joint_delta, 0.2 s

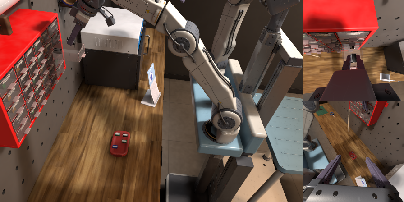R joints 59 -12 90 44 113 83, 508 -261 776, 42 54 -73, 79 -61 -1, 80. L joints -10 34 39 1 78 12, 868 76 694, 48 -10 -87, 0 -99 12, 17. Torso joints 960. Camera 581 851 1129, -2 -75 -66, -99 -6 10

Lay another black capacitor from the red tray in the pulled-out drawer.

R499500500500500500500 L500509484499504501495
